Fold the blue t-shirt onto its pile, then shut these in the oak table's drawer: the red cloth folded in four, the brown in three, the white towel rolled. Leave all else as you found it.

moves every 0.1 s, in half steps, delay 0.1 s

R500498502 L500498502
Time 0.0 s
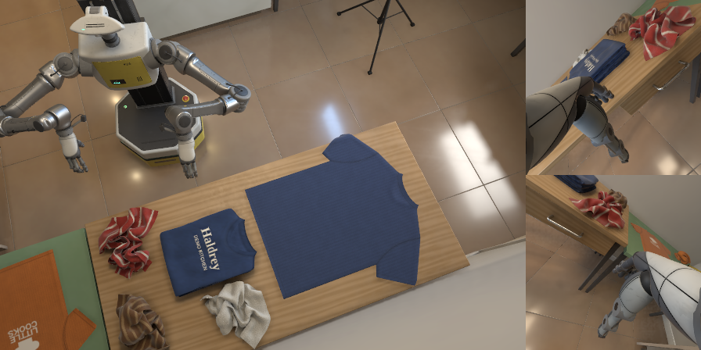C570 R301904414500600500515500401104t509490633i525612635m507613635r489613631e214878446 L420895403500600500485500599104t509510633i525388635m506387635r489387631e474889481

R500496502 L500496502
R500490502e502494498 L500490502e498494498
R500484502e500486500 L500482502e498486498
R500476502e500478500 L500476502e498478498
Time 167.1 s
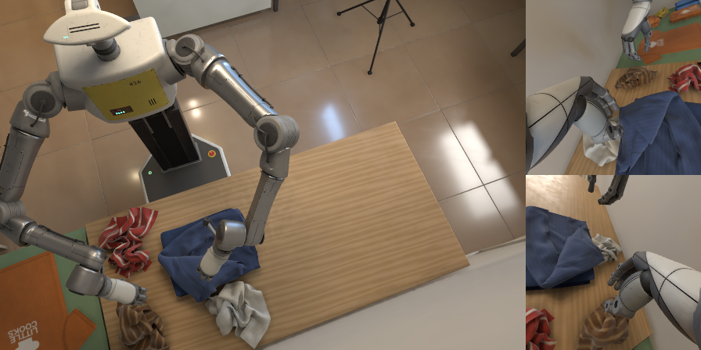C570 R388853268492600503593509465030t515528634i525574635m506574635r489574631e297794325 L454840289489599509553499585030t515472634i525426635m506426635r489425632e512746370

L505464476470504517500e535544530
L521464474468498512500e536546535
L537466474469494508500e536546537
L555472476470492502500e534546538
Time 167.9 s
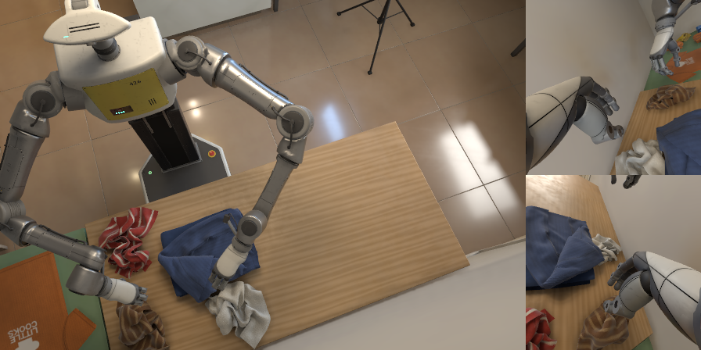C570 R388853268492600504593509465030t515528634i525574635m506574635r489574631e297794325 L469828277481593468549537579030t515472634i525426635m506426635r489425632e527761387

L596518525494490479500e528534554
L594530543501492474500e526530553
L588534553505496474500e524522553
L583528560511500477500e522514555
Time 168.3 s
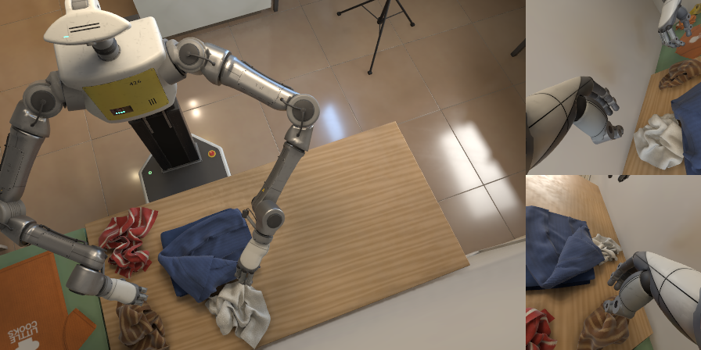C570 R388853268492600504593509465030t515528634i525574635m506574635r489574631e297795325 L491832282498593463549533581030t515472634i525426635m506426635r489425632e534767399

L594522576516498482500e523510561
L606506593522492488500e525506576
L602492607527492495500e524500585
L583482615528500499500e519494581
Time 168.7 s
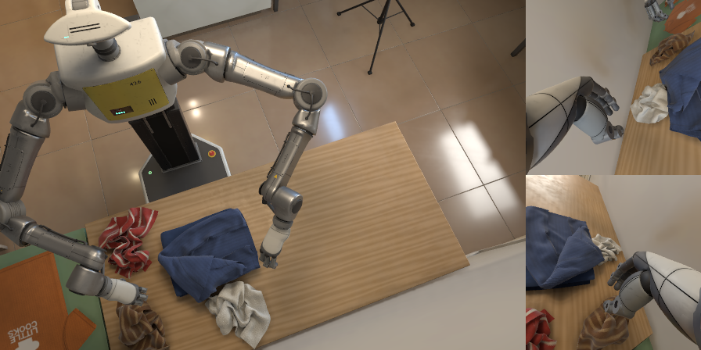C570 R389853268492600504593509465030t515528634i525574635m506574635r489574631e297795325 L515836301511596476549515586030t515472634i525426635m506426635r489425632e541769421

L557472616526510501500e514490572
L535464611524518503500e510482568
L518460605520522504500e507478559
L505454595517526506500e504480553
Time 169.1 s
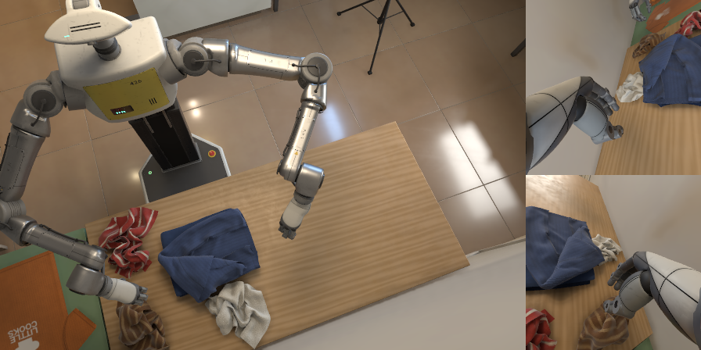C570 R389853268492600503593509465030t515528634i525574635m506574635r489574631e297794325 L527832324510599491555502583030t515472634i525426635m506426635r489425632e543766435

L494452586513528508500e501484542
L487454577509530507500e500480534
L486456567507528507500e499482526
L483460554507524507500e502490518
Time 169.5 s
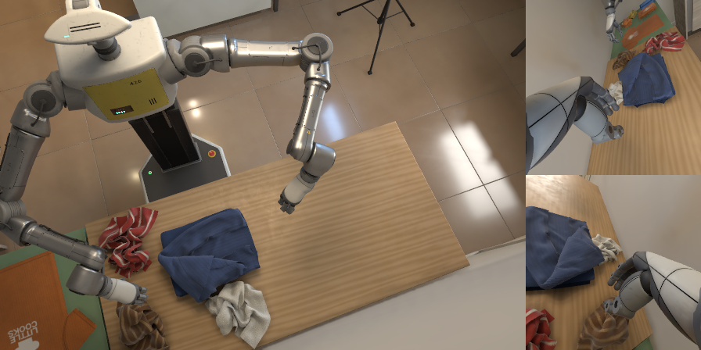C570 R389853268492600503593509465030t515528634i525574635m506574635r489574631e297794325 L526822343505600497571499570030t515472634i525426635m506426635r489425632e544760447

L485466543505520505500e499490510
L486474533503516504500e499496508
L489482521502510504500
L495490511502504502500
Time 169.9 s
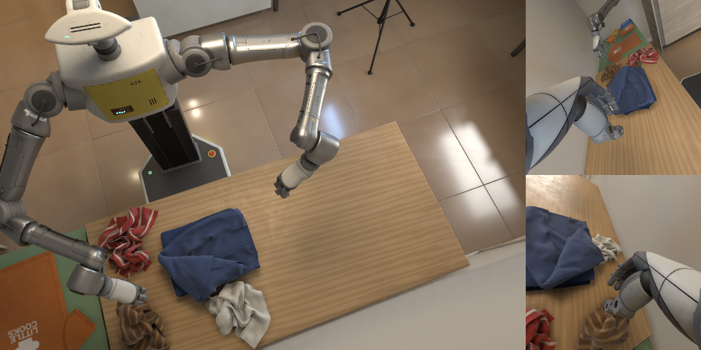C570 R389853268492600503593509465030t515528634i525574635m506574635r489574631e297795324 L523815353501600499582500558030t515472634i525426635m506426635r489425632e543756453

hold
hold
hold
B502499500
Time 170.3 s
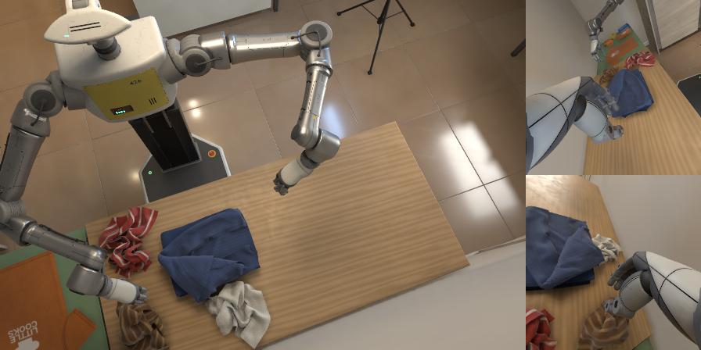C570 R389853268492600503593509465030t515528634i525574635m506574635r489574631e297794325 L523814355500600500583500556030t515472634i525426635m506426635r489425632e543755453

B510493501
B521485501
B531478502
B538474502
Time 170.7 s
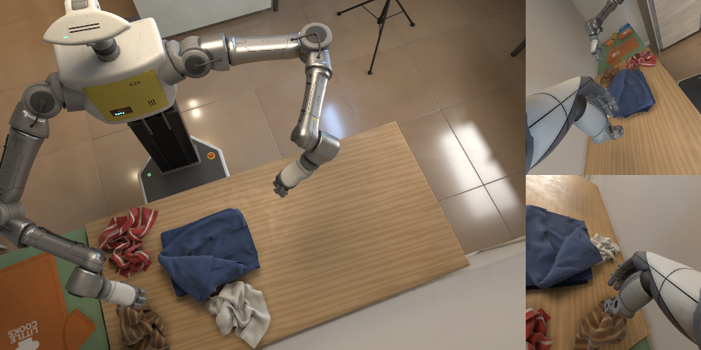C570 R388852265492600503593509465030t515528634i525574635m506574635r489574631e296794319 L522814351500600500583501556030t515472634i525426635m506426635r489425632e542756447

B541472502
B539474502
B532478502
B521485501
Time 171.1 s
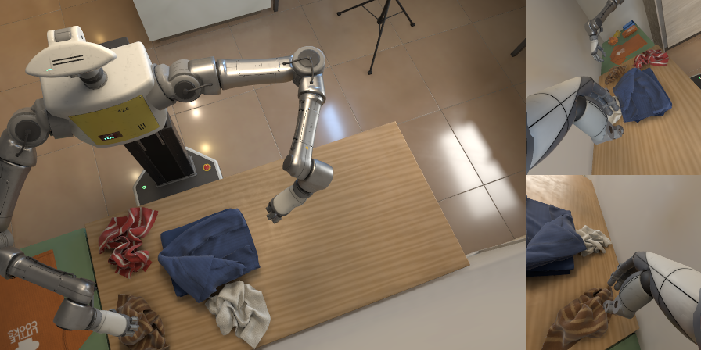C570 R383854242492600504593509465030t515528634i525574635m506574635r489574631e291794299 L516814329500600501582500557030t515472634i525426635m506426635r489425632e536756429

B509493501
hold
hold
hold
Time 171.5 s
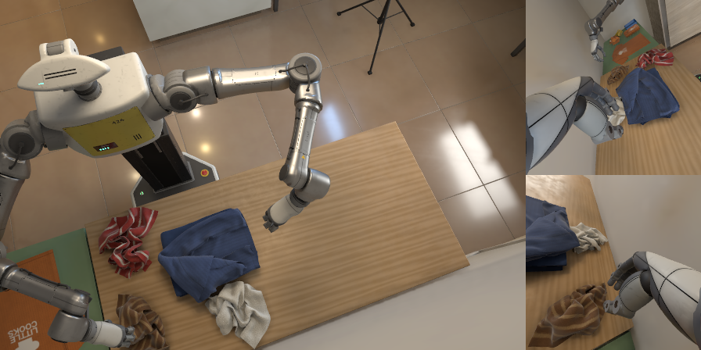C570 R381853237492600503594509466030t515528634i525574635m506574635r489574631e288794292 L514814324500600500582500557030t515472634i525426635m506426635r489425632e534754424

hold
hold
hold
hold
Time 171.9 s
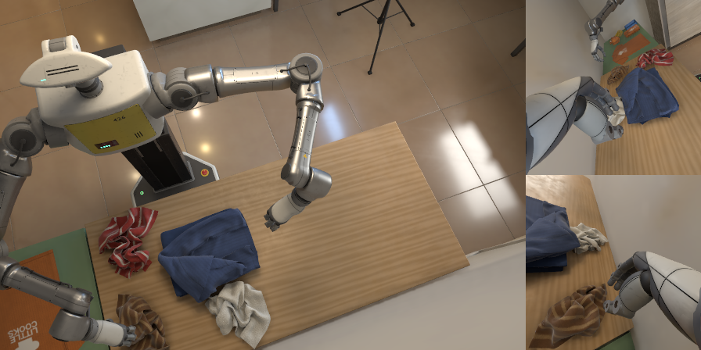C570 R382853236492600504593509466030t515528634i525574635m506574635r489574631e289794292 L514814324500600500582500557030t515472634i525426635m506426635r489425632e534755423

hold
hold
hold
L498502500
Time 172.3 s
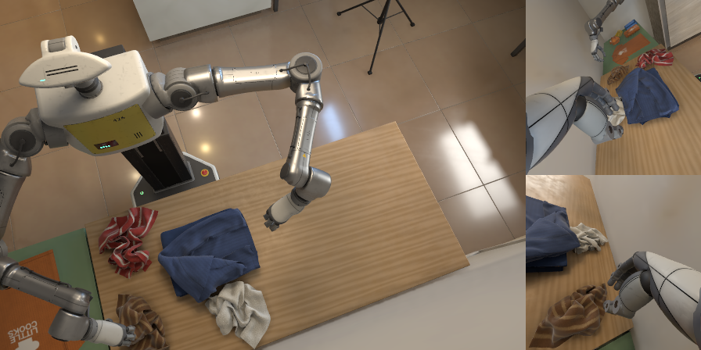C570 R381853237492600503593509466030t515528634i525574635m506574635r489574631e289794292 L514814325500600500582500557030t515472634i525426635m506426635r489425632e534755423

R498498500e504504497 L496506500e501514494
Re502508496 L496510502e501520494
Re501510494 L498514504e501524494
Re501510494 L498518504e501528494
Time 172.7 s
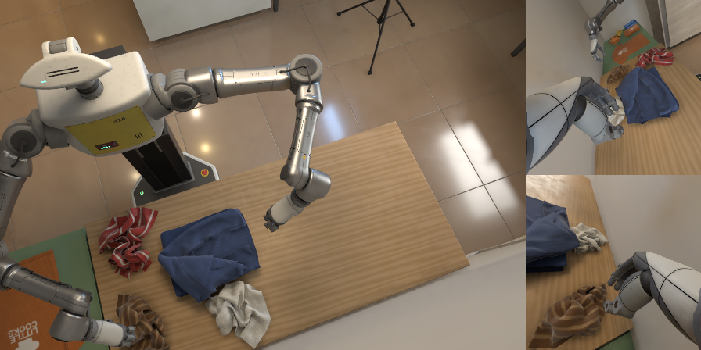C570 R382853237492600503593509466030t515528634i525574635m506574635r489574631e289795292 L514816324500600500582500557030t515472634i525426635m506426635r489425632e534757423

Re503514494 L498524502e501534494
Re503516494 L498528502e501538494
Re501518492 L498532502e501542494
Re501520492 L498536502e501544494
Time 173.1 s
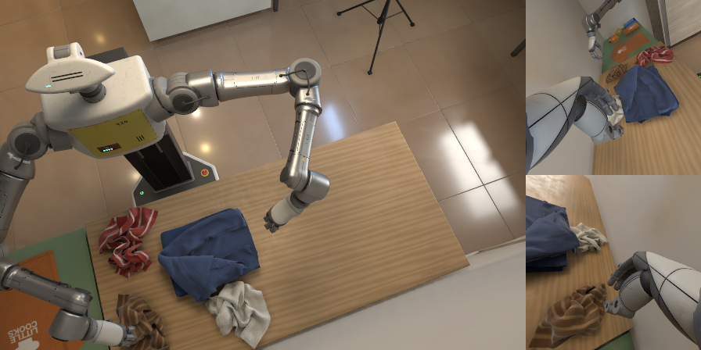C570 R382853237492600503594509466030t515528634i525574635m506574635r489574631e288798291 L514822325500600500582500557030t515472634i525426635m506426635r489425632e534763423

R498496502e501520492 L498538502e501546494
Re501518492 L498538502e501546494
Re501520492 L496540502e501548494
Re503522492 L496540502e501548494
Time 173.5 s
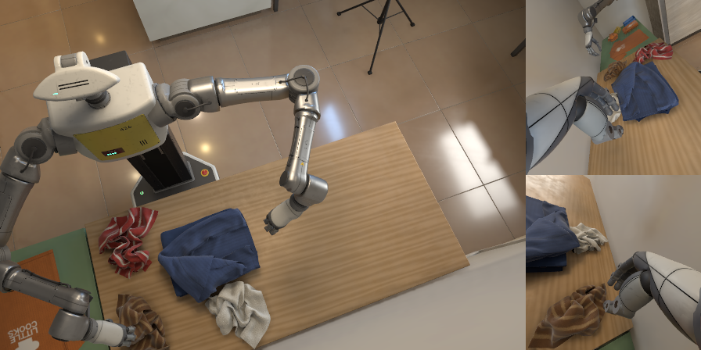C570 R382853237492600503593509466030t515528634i525574635m506574635r489574631e287802290 L514831324500600500582500557030t515472634i525426635m506426635r489425632e534772423

Re503522492 L498540502e501548494
Re503520492 L498538502e501548494
Re503520492 L498536504e501546494
Re503522492 L498534504e500546496
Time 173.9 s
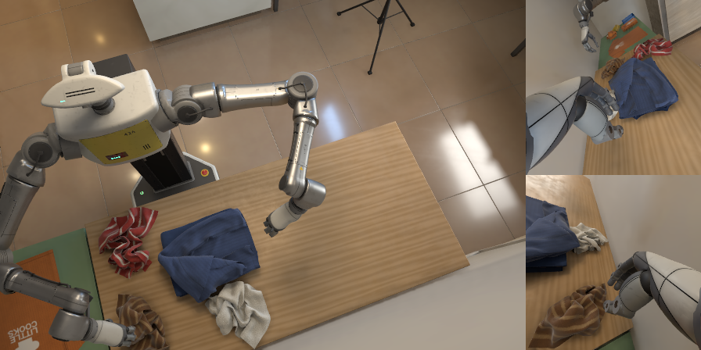C570 R382853237492600503593509466030t515528634i525574635m506574635r489574631e287807288 L514840324500600500582500557030t515472634i525426635m506426635r489425632e534781423

Re505520495 L498532502e501544494
R498498502e505516495 L498528502e501538494
Re505514495 L498524502e501532494
R496502502e505514495 L498522502e501528494
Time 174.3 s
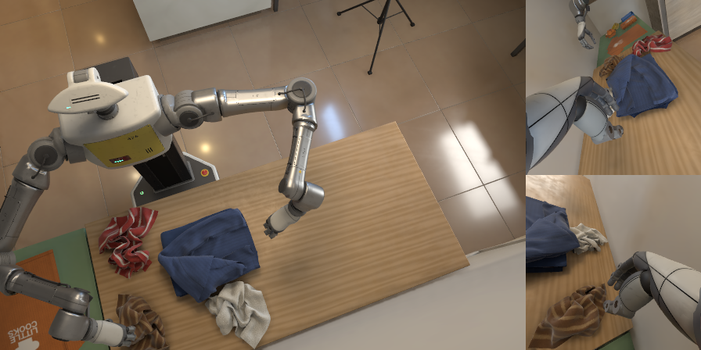C570 R382853237492600503594509466030t515528634i525574635m506574635r489574631e287810287 L514847324500600500582500557030t515472634i525426635m506426635r489425632e534789423

Re504510497 L498516502e501522494
L498510502e501518494
Le501512494
hold
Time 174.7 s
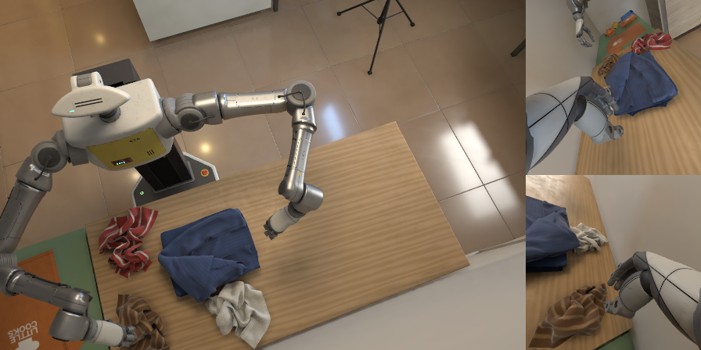C570 R381853237492600503594509466030t515528634i525574635m506574635r489574631e287813287 L514851324500600500582500557030t515472634i525426635m506426635r489425632e534793423

hold
hold
R511506507499492490500t499496500i500504500m500503500r500504500
R524512515498482482500t499493500i500507500m500507500r500508500
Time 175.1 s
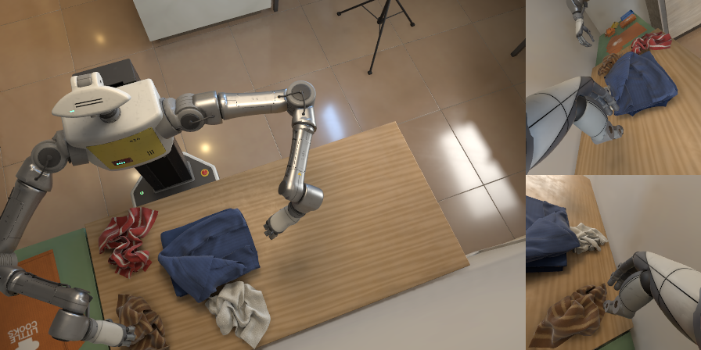C570 R382853237493600503594508466030t515528634i525574635m506574635r489574631e287813287 L514851324500600500582500557030t515472634i525426635m506426635r489425632e534793423

R528514517499478478500t499491500i500509500m500509500r500510500
R528514515499478478500
R528514515499478478500r500503500
R528516515499480478500
